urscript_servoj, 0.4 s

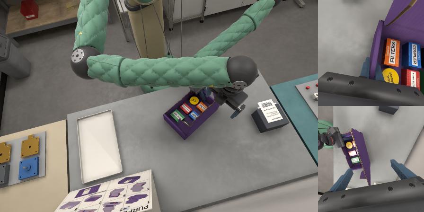R joints 77 38 -70 88 79 -101 -52, 882 -210 1182, 0 0 -100, 99 16 0, 110. L joints 69 16 -104 99 31 -82 105, 732 -107 879, 56 9 -82, 16 -99 0, 9. Torso joints 852. Base. Camera 1020 -512 1802, -38 16 -91, 53 84 -8
servoj([1.3356, 0.6582, -1.2207, 1.5365, 1.3726, -1.7596, -0.9018]) # right
rq_move(0) # right
servoj([1.2012, 0.2715, -1.8137, 1.7223, 0.5382, -1.4315, 1.8386]) # left
rq_move(234) # left
set_torso([0.852])
set_base([0.000, 0.000, 0.0000])

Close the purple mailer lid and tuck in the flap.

servoj([1.2694, 0.6527, -1.2482, 1.5183, 1.3158, -1.6886, -0.9167]) # right
servoj([1.1970, 0.2699, -1.8217, 1.7165, 0.5204, -1.4245, 1.8432]) # left
rq_move(243) # left
set_torso([0.851])
set_base([0.000, 0.000, 0.0001])
